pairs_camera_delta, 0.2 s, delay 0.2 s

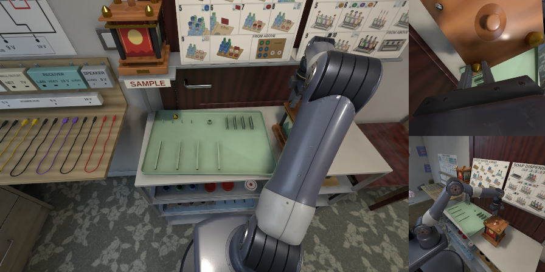R 372 -143 746, 0 62 78, -13 78 -62, 24. Base. Camera 691, 0 -62 -78

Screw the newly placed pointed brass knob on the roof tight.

position x=+0 y=+0 z=+0 rotation rx=-0.1 ry=+3.6 rz=+4.6 grip=-6 | base forward=+0 left=+0 turn_left=+0.0
